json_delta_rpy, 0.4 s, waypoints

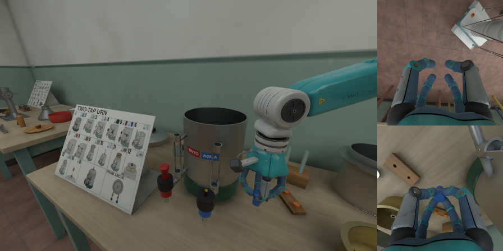R 295 -326 123, 0 1 -100, 64 -77 0, 16, tips 0 -16 122, 15 0 122, 0 13 122, -15 0 122. L 354 353 332, 0 -1 -100, -10 -100 1, 30, tips 0 22 123, 22 0 123, 0 -22 123, -22 0 123. Base. Camera 156 -47 396, 80 -48 -35, -51 -86 0

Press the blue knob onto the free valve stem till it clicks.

{"right": {"position": {"x": 5.6, "y": 25.2, "z": 91.2}, "rotation": {"roll": -0.2, "pitch": 0.3, "yaw": -24.4}, "grip": 0.01, "thumb": {"thumb_x": 0.0, "thumb_y": 26.5, "thumb_z": -18.5}, "index": {"index_x": -36.8, "index_y": 0.0, "index_z": -31.4}, "middle": {"middle_x": 0.0, "middle_y": -37.1, "middle_z": -33.1}, "ring": {"ring_x": 36.9, "ring_y": 0.0, "ring_z": -31.5}}, "left": {"position": {"x": -0.1, "y": 0.2, "z": 0.0}, "thumb": {"thumb_x": 0.0, "thumb_y": 0.5, "thumb_z": -0.5}, "index": {"index_x": 0.1, "index_y": 0.0, "index_z": 0.0}, "ring": {"ring_x": 0.1, "ring_y": 0.0, "ring_z": 0.0}}}
